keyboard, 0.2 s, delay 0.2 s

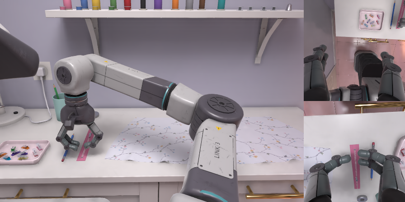R -207 401 595, -2 100 0, -100 -2 -3, 14, tips 0 -16 129, 12 15 130, -12 15 131. L -499 177 463, 0 98 18, 100 -1 2, 126, tips 0 75 145, 12 -74 147, -12 -74 147. Camera 433, 0 38 92, 100 0 0

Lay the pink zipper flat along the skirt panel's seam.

L> w1
